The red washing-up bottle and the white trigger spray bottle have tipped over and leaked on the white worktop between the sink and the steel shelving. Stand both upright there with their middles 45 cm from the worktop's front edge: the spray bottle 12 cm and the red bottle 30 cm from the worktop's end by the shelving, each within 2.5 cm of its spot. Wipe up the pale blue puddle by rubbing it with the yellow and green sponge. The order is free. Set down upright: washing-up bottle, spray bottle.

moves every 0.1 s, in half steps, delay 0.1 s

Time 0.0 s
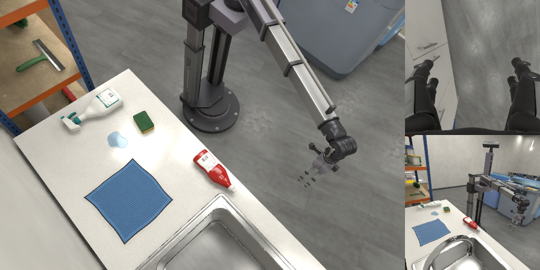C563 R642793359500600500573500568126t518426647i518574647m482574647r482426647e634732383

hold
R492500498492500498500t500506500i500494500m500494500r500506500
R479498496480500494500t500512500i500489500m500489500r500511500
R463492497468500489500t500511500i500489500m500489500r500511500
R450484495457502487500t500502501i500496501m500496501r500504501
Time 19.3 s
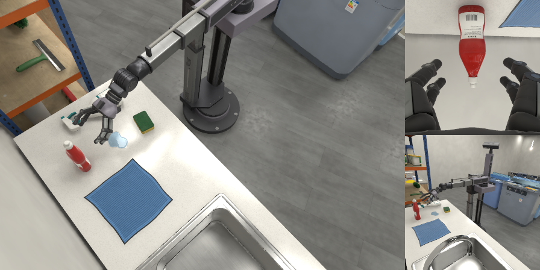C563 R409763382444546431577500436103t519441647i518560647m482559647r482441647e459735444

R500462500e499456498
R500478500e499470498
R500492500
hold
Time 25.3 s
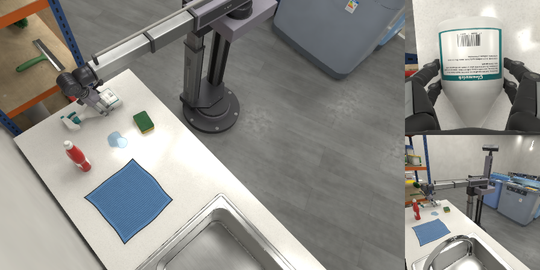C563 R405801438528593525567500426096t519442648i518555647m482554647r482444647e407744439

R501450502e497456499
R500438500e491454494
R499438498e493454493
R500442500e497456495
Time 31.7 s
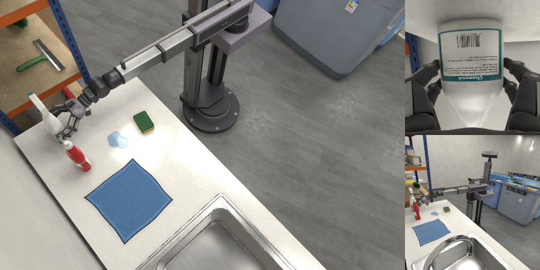C563 R365789399429534438565498424099t518440648i518556647m482556647r482442647e428768454

Rt500498500i500502500m500501500r500499500
Rt500496500i500503500m500503500r500497500
Rt500493500i500509500m500511500r500490500
Rt500494499i500509500r500492500
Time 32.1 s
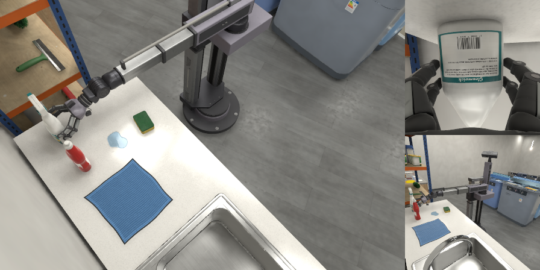C563 R365789399429534438565498424106t518437647i518559647m482558647r482439647e428768454

Rt500497499m500507499r500495500
hold
Rr500501500
Rt501501500
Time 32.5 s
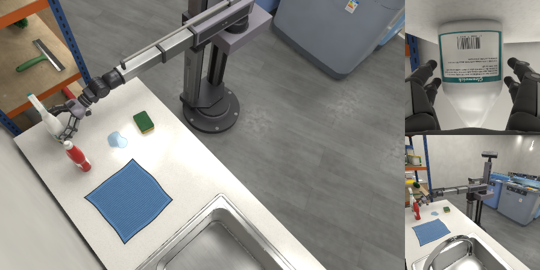C563 R365789399429534438565498424118t518433647i518567647m482567647r482432647e428768454

R509500506t501495500i500505500m500505500r500495500
R519498516t500493500i500507500m500507500r500493500
R534496529499500503500t500494500
R545496538
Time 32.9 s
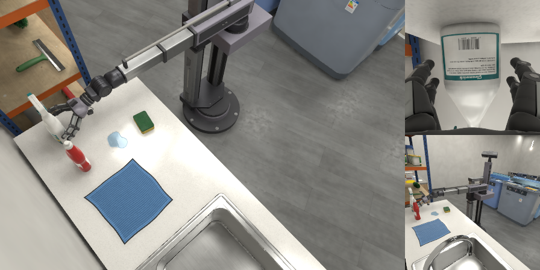C563 R368789401429534438565498424126t519427646i518573646m482573646r482427647e430768455

R550496544499500503500
R550496544
R542498535501498502500
R528498523501498502500
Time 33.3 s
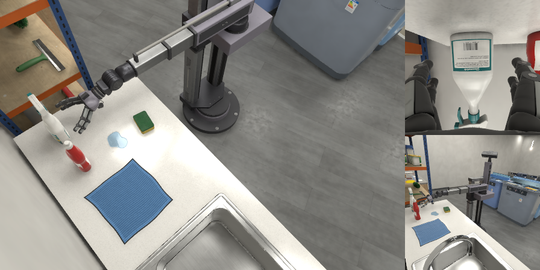C563 R379788411429532438565499424126t519426647i518574647m482574646r482426647e440768464

R514500512
R505500504
hold
hold
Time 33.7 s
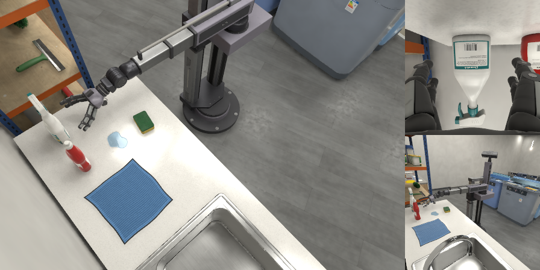C563 R382788413429532437566500425126t519426647i518574647m482574646r482426647e444768468

R518494498486504492500t500501500i500499500m500498500r500501500
R536490497472510484500t500503501i500498501m500498501
R555486494459514476500t500507502i500489503m500489503r500510503
R565484491451514469500t500502500i500498500m500498500r500501500
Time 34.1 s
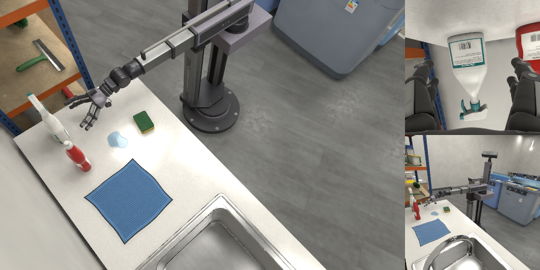C563 R387786413428529437562485423126t519428647i518573647m482572647r482427647e448768468

R574482490446514465500t500502500i500496501m500495501r500504501
R573484493445514463500t500510502i500485503m500484503r500516503
R572486491446512461500t500499500i500501500m500500499r500499500
R569488491447512460500t500507502i500489502m500489502r500510502
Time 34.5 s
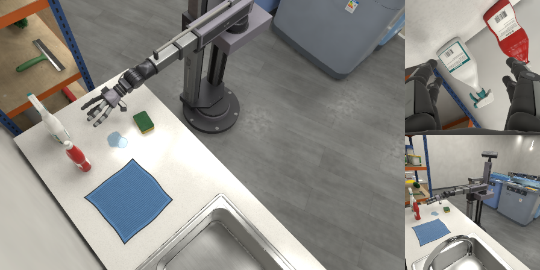C563 R402782411428523434544441432110t519435649i518562650m482560650r482438650e462768469

R572488491446510458500t500495498i500509497m500510497r500491497
R570488492446508458500i500507497r500494497
R566490493448508457500
R564494494450508456500i500504498
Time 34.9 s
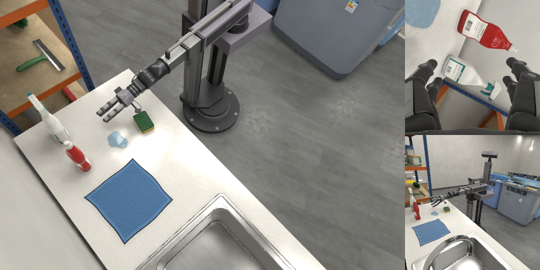C563 R417780409430519431515410460119t518432647i518567648m482567648r482433648e475768470

R563494492451506455500
R563494492451506455500
R560494491451506455500
R560494491450506453500
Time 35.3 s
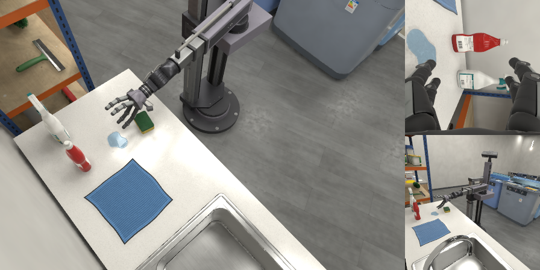C563 R431778407433517428481402494123t519431647i518569647m482569647r482430647e486768472

R559494492452506452500
R556496492454506451500
R553498491454506451500
R548500494456508452500
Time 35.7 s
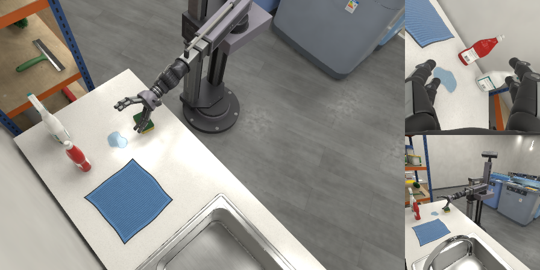C563 R444777406435515425449419528123t518431647i518569647m482569647r482430647e496768472

R540510504460514450500
R532518513463522447500
R522524521466528448500
R515526528467532450500
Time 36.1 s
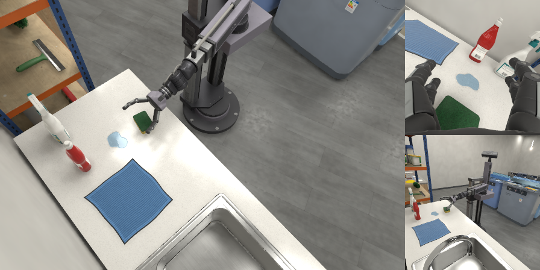C563 R452780407432519429430455555123t518431647i518569647m482569647r482430647e505768473

R509524534467538454500
R507522538469540460500
R504514533473532472500
R502508522480522482500
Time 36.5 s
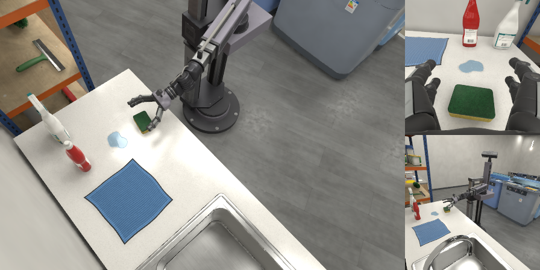C563 R453785415422527443440492579123t518431647i518569647m482569647r482430647e512768472

R501504509490512492500
hold
R500502500
hold
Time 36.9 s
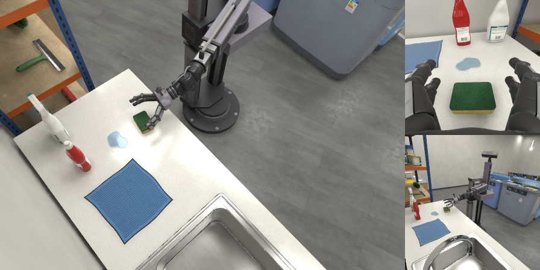C563 R453785417420528448445500584123t518431647i518569647m482569647r482430647e514768472

R500506500501500497500t500503500i500497500m500498500r500502500
R499528498507500489500t500505500i500495500m500496500r500505500
R498550497514500477500t500505500i500495500m500496500
R499564494518500472500t500501500i500499500m500499500r500501500
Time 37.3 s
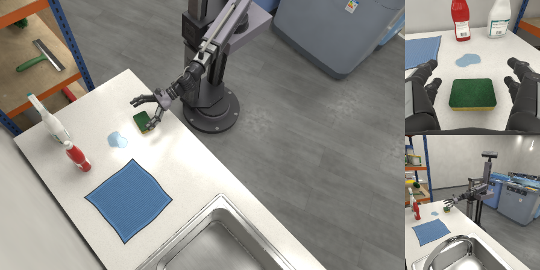C563 R453790417422535449446500584115t518434647i518566647m482566647r482434647e513768471

R499562494518500472500t500503501i500494502m500494502r500505502
R501540497512500481500t500499500i500499500m500499500r500501500
Rt500501500i500496500m500497500r500503500
Rt500505501i500490501m500491501r500509501
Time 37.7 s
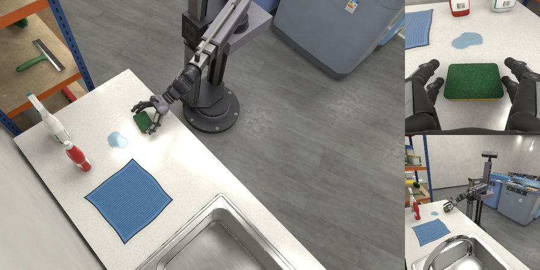C563 R453800416428552454446500584110t518436647i518562647m482562648r482437648e509768467

Rt500503499i500499499m500498499r500501499
Rt500508499i500496499m500495499r500505499
Rt500509499i500493499m500492499r500508499
Rt500509499i500489499m500490499r500510499
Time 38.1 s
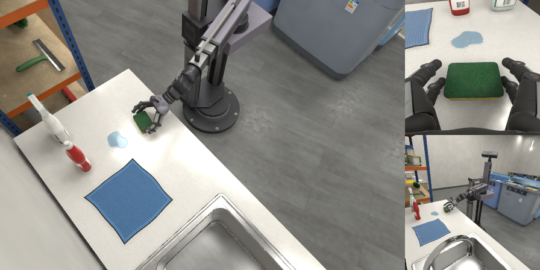C563 R454800417429552454446500584098t518443647i518557647m482557647r482442647e509768467

Rt500508500i500495500m500491500r500510500
Rt500506500i500495500m500495500r500505500
Rm500495500r500505500
Rt500499500m500495500r500505500
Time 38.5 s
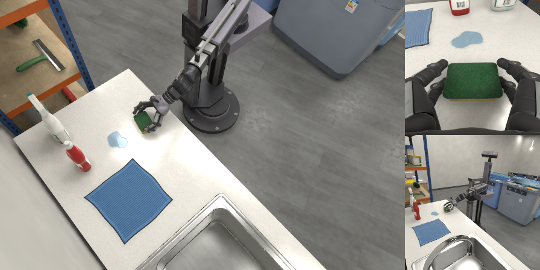C563 R454800417429552454446500584080t518452647i518548646m482551646r482449646e509768467

Rt500500501
Rt500498500i500497500m500497500r500503500
Rt500504500i500491500m500491500r500509500
Rt500499499i500499500m500499500r500501500
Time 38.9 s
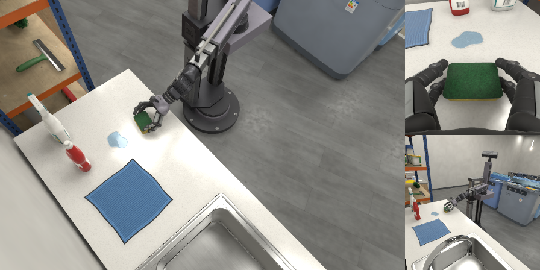C563 R454800417429552454446500584077t518452647i518545647m482550646r482449646e509768467

Rt500504500i500494500m500491501r500509501
Rt500499500i500505500m500497500r500503500
Rt500502500i500494499m500493500r500507500
Rt500499500i500505500m500497500r500503500
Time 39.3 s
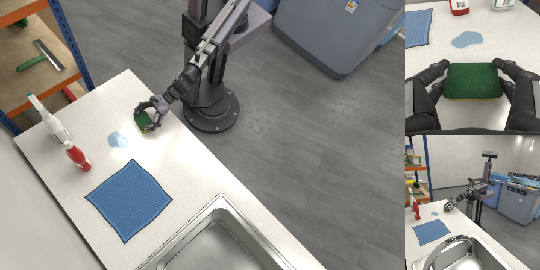C563 R454800417429552454446500584072t518454647i518542647m482549647r482451647e509768467

Rr500504500
Rm500496500r500504500
Rr500505500
Rm500495500
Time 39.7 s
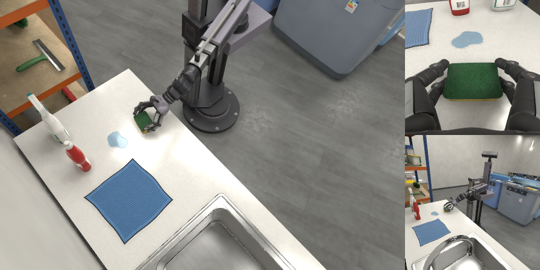C563 R454800417429552454446500584076t518454647i518545647m482549646r482451646e509768467

Rm500494500r500506500
hold
Rm500493500r500507500
hold
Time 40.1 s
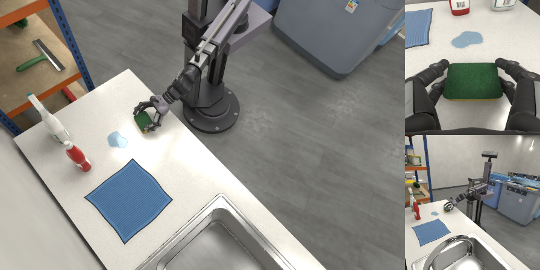C563 R454800417429552454446500584076t518453647i518546647m482548646r482452646e509768467

Rm500493500r500507500
Rm500493500r500507500
Rr500507500
R494492494498500504500m500493500r500507500
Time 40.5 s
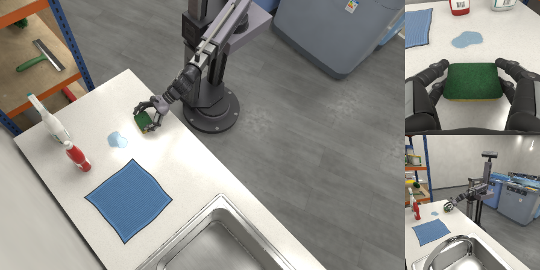C563 R454800417429552454446500584076t518453647i518546647m482547646r482453646e509768467

R484478486495500510500t500501500
R468470475491500515500r500507500
R449468463491500515500m500493500
R436476452493500511500
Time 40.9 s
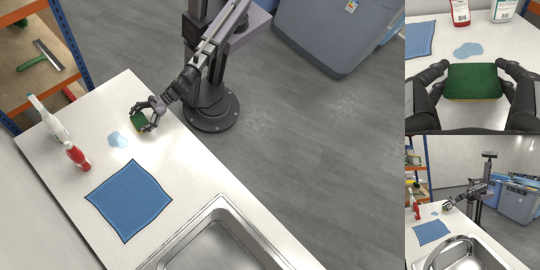C563 R449795413425544451446500584076t518454647i518546647m482546646r482454646e508768465

R429488445
R429496445
R428498443
R437498454
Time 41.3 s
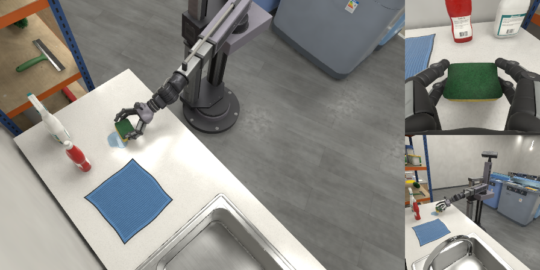C563 R433793401423541450446500584075t518454647i518546647m482546647r482454646e495768454

R457500468
R477498481
R490498492
hold
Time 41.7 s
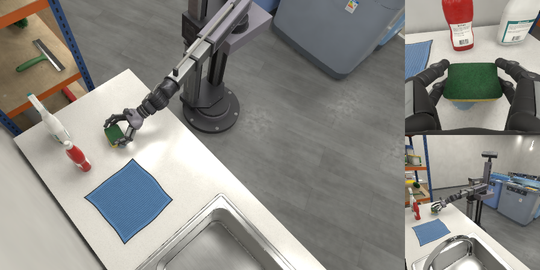C563 R425793394423540450446500584075t518454647i518546647m482546647r482454646e486768446

hold
R500500500
hold
R498508501502502496500
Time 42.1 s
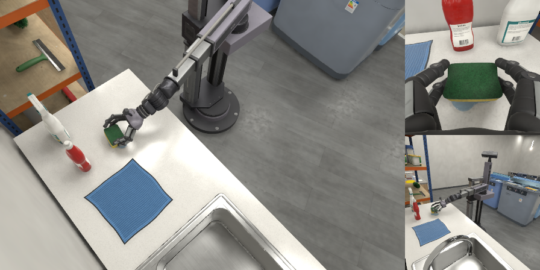C563 R425793394423540450446500584075t518454647i518546647m482546647r482454646e485768446

R497522499505502490500
R496534498509500485500
R496538498511500484500
R496530490508500486500r500507501
